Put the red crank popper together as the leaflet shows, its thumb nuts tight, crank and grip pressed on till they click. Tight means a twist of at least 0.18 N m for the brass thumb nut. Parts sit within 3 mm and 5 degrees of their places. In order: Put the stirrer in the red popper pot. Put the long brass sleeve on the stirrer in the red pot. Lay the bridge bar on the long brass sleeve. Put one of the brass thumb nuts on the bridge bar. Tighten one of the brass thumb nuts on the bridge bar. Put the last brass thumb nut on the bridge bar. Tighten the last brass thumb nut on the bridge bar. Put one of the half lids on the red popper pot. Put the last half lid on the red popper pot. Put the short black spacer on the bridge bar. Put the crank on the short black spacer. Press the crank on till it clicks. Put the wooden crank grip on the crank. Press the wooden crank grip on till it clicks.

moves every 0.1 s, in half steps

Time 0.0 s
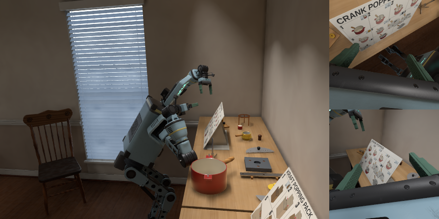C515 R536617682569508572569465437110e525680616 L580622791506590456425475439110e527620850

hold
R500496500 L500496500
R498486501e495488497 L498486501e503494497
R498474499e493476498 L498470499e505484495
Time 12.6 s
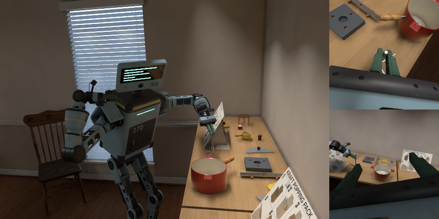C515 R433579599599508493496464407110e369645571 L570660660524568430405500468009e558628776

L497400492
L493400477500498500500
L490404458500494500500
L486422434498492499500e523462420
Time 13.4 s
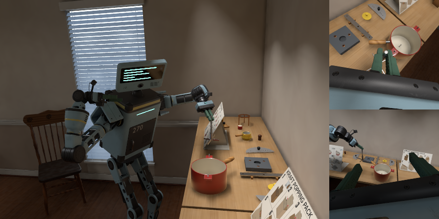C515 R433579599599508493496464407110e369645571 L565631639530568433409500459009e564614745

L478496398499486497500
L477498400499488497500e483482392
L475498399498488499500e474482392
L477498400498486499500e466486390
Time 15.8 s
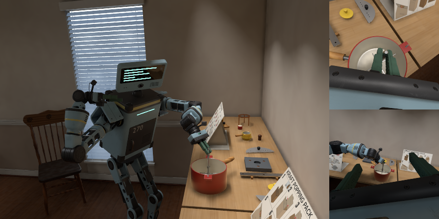C515 R433579599599508493496464407110e369645571 L552661582546567442422500437009e544624688

L499508502
hold
hold
L500504500
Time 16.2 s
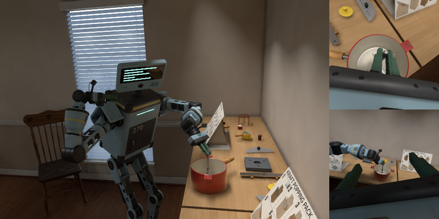C515 R433579599599508493496464407110e369645571 L552662582546567442422500437009e544625689

L501508498
L501508498
L500508500
L499514502
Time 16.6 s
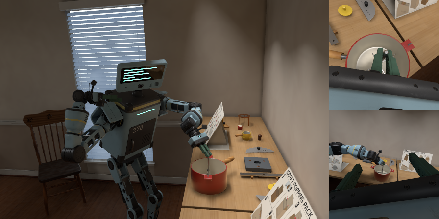C515 R433579599599508493496464407110e369645571 L552664582546567442422500437009e544626688

L499518502
L500512500
hold
hold
hold
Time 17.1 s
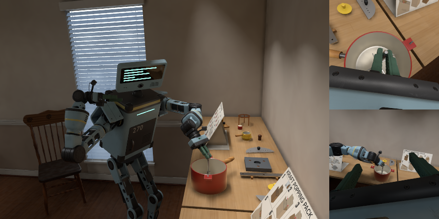C515 R433579599599508493496464407110e369645571 L552667582546567442422500437009e544627688

L500524500
L500548500
L500548500
L500526500e498508499
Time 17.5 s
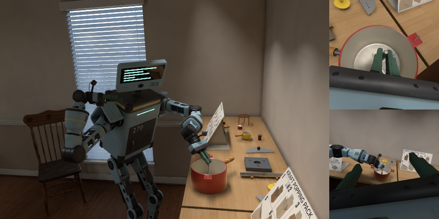C515 R433579599599508493496464407110e369645571 L552675582546567442422500437009e544631688

L499512502
hold
hold
L500504500
L500504500502502501531
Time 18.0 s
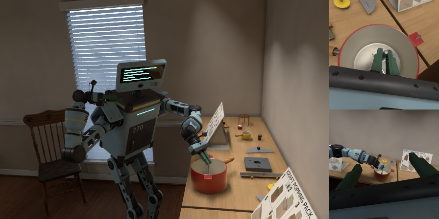C515 R433579599599508493496464407110e370645571 L552676582546567442422500437009e544631688

hold
L500504500500500500500
hold
hold
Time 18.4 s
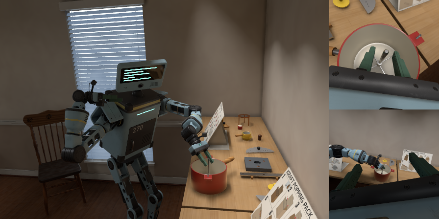C515 R433579599599508493496464407110e369645571 L552676582546567442422500438040e544632688

hold
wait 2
L494468508
L487434514
L489410515
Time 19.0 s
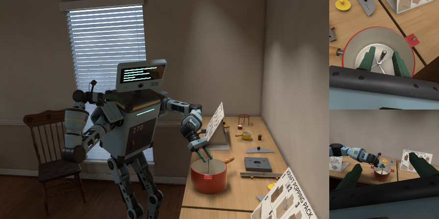C515 R433579599599508493496464407110e369645571 L550669583546567442422500438040e545628690

L492402512
L497394507
L500398511e501440507
L509410535500496500500
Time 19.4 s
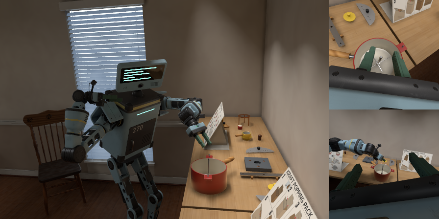C515 R433579599599508493496464407110e369645571 L550647585546567442422500438040e546616691

L517426560500490500500
L524458583500488500500
L528484598500486500500
L530498603500486500500
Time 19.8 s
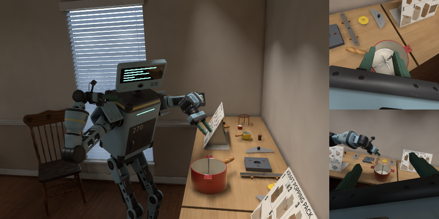C515 R433579599599508493497464407110e370645571 L554636603551567446427500431040e553610704

L530500603500486500500
L530502605502484501500
L530502605502484501500e526498584
L530502605500484500500e521496586
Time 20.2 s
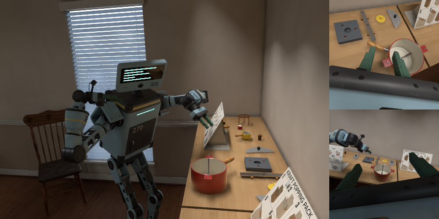C515 R433579599599508493497464407110e369645571 L561636625557567452435500424040e561611722

L531504606500484500500e516504586
L531504606502486501500e511506588
L530504605502486501500e506504590
L530502603500486500500e500506592
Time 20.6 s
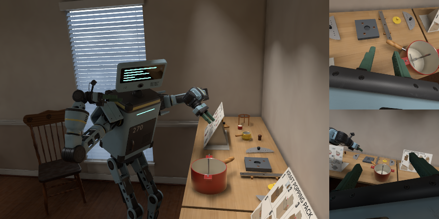C515 R433579599599508493496464407110e370645571 L568636648562567458444500417040e563611742

L530504605500484500500e495508594
L530502605502484501500
L528500604502486501503
L528502604500486500500
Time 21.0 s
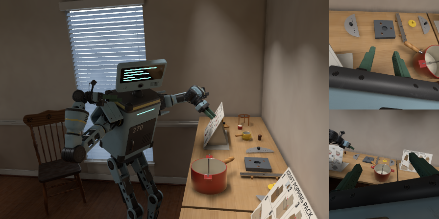C515 R433579599599508493496464407110e370645571 L574636672566567465453500412043e561614763

L530502605500484500500
L530502605500484500500
L528500604500486500500
L528500604502486501500
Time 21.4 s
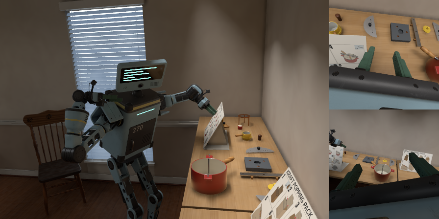C515 R433579599599508493497464407110e370645571 L581636695570566473463500407043e553617784

L528500604500486500500
L528500604500486500500
L528500604500486500500
L528502604500486500500
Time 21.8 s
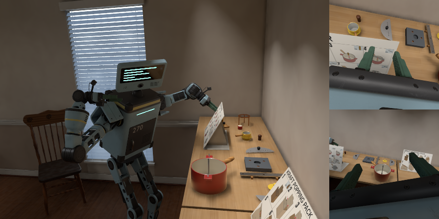C515 R433579599599508493497464407110e370645571 L587636718572566480473500404043e539621802

L528502604500484500500e434518558
L528500604500484500500e434522549
L528500604500486500500
L528500604500486500500
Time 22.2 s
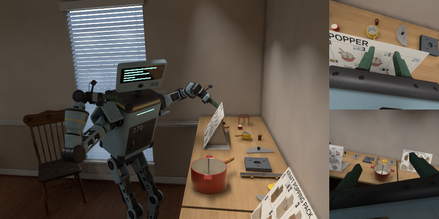C515 R433579599599508493496464407110e369645571 L594636741574566488484500401043e524625814

L528500604500486500500
L528500604500486500500e447518525
L528500604500484500500
L528502604500484500500
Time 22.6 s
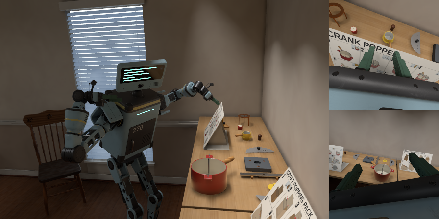C515 R433579599599508493496464407110e369645571 L600636764575566497495500400043e512628820

L527502606500486500500
L526500604501486498500e466510511
L526500604501486498500e478510505
L528500604500486500500e482506505
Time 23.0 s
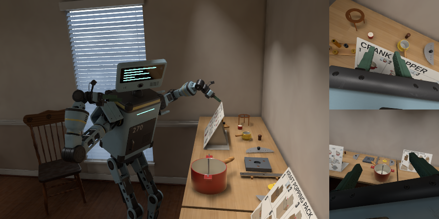C515 R433579599599508493496464407110e369645571 L607636787575566505506500400043e505630823

L528500604500484500503e490506502
L528500604501484498500
L526504604500486500500
L525498605500486500500
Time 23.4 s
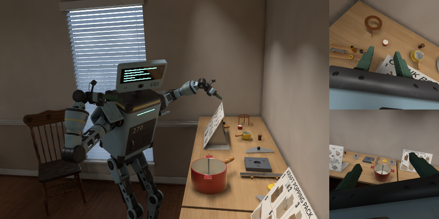C515 R433579599599508493496464407110e369645571 L613636810574566513517500401046e504630823

L526500604501486498500e510498498
L527502602501484498500e518502495
L527506602500484500500e523498493
L525528595500486500500e520496494
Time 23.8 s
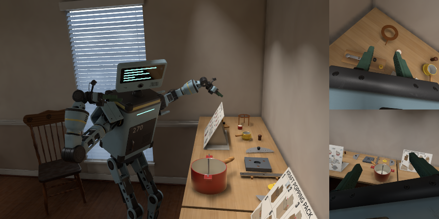C515 R433579599599508493496464407110e369645571 L619637834572566521528500404046e507629822

L521552580501488498500e511504496
L514578552e500510500
L507594523e490518502
L502604505500498500500e486520502
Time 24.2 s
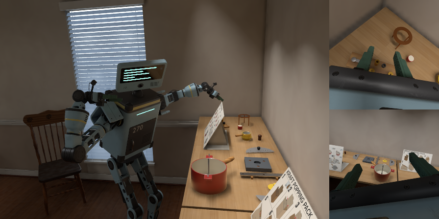C515 R433579599599508493496464407110e370645571 L622652846571566525533500406046e508631822

L500606500e488518501
L501602498e494518499
L501596498e499520497
L501580498
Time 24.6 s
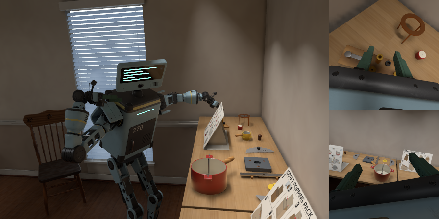C515 R433579599599508493496464407110e370645571 L622675846571566525534500406046e507635821

L501562498
L498534499
L498512499
hold
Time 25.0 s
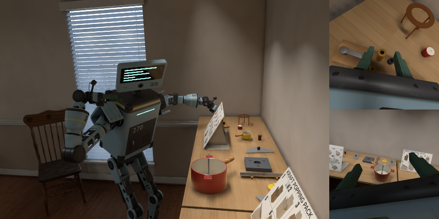C515 R433579599599508493496464407110e369645571 L622684846571566525534500406046e508636821

hold
L515512507
L527524512
L522528510
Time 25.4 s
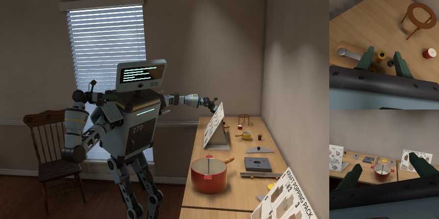C515 R433579599599508493496464407110e369645571 L625686847571566525533500406046e512636819

L509530504503500499500
L502532501
L500530500500500500500e509510495
L499518502
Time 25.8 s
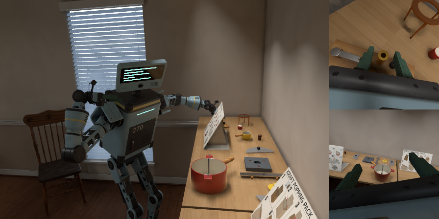C515 R433579599599508493496464407110e369645571 L626692848571565525533500406046e514637818

hold
hold
L498500499
L500500500500500500460
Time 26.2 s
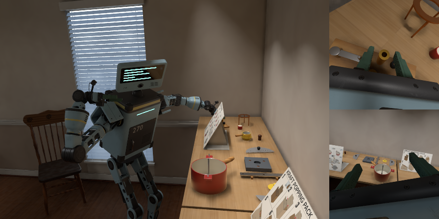C515 R433579599599508493496464407110e370645571 L626694848571565525533500406046e514638818

L500500500500500500460
L501500498500500500460
L500500500500500500470
hold
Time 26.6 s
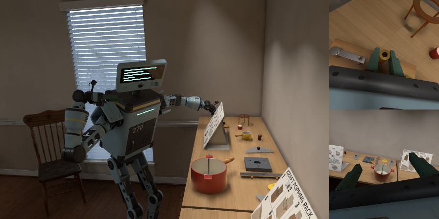C515 R433579599599508493496464407110e370645571 L626694848571565525533500406022e514638818

hold
L500498500
L500482500
L500466500
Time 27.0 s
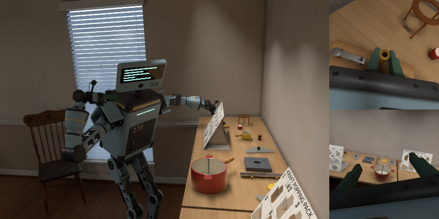C515 R433579599599508493496464407110e370645571 L626691848571566525533500406021e514637818

L498460499
L498462499
L501476498
L502492501
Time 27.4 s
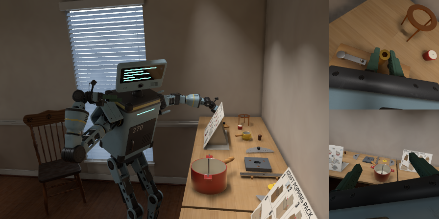C515 R433579599599508493496464407110e369645571 L626685848571566525533500406021e512635819

hold
hold
L500466500e494498504
L500430500e490498507
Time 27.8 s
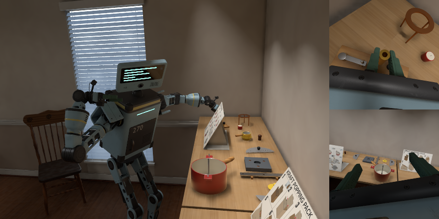C515 R433579599599508493496464407110e369645571 L626680848571565525533500406021e512635819

L498408499
L498398499
L500394500
L500392500e510484498
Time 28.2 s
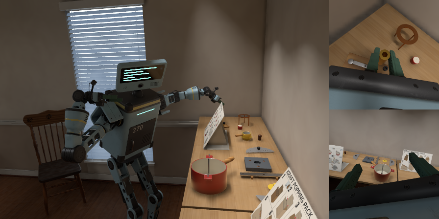C515 R433579599599508493496464407110e370645571 L626661848571566525533500406021e511631820

L500394496e513488495
L500394485500502500500e519484493
L500402465500506500500e519484493
L499414443500508500500
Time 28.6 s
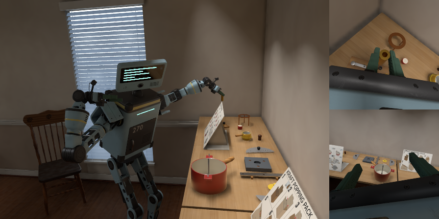C515 R433579599599508493496464407110e370645571 L626636842572566523531500405021e515628819

L498434420501510498500
L497456404500512500500
L496476395500514500500
L498490392500514500500e501504498
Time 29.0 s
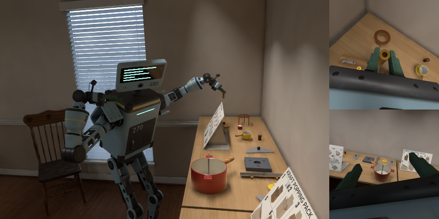C515 R433579599599508493496464407110e370645571 L625627821574566517522501402021e516626819

L497498389500516500500e506508496
L497500389498516499500
L497498389498514499500
L497500389500514500500
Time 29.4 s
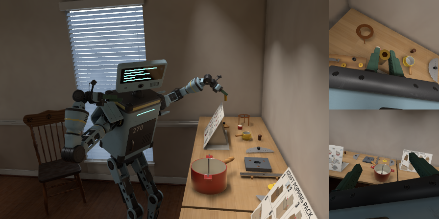C515 R433579599599508493496464407110e369644571 L624627797575565508511500401021e518627818

L497500389500516500500
L496500391499516502500
L496498391499516502500
L496498391500514500500
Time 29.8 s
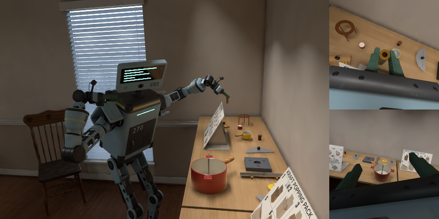C515 R433579599599508493496464407110e369645571 L623627772575566499499500400021e524624814

L494498390501514498500
L494498390500516500500
L494498390500516500500
L496498391500514500500
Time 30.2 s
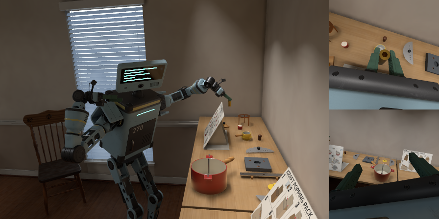C515 R433579599599508493496464407110e369645571 L621627748575566491488500401021e533622808

L494498390500514500500
L492500391500514500500
L487498391498516499500e544488456
L483498392498516499500e542484455
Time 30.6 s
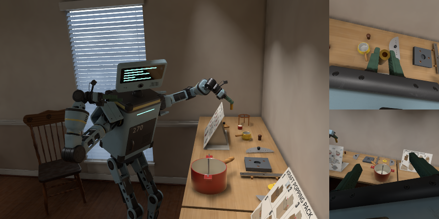C515 R433579599599508493496464407110e369645571 L619627724573566482477500403021e544620798

L478498392500516500500e540482450
L476500393500516500500
L472496396501514498500
L470498397501514498500
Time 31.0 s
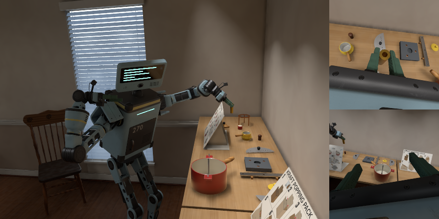C515 R433579599599508493496464407110e370645571 L613627700571565475466500406021e552617786

L465498397500516500500
L461500397500516500500e529482436
L457500400498514499500
L455496401498514499500
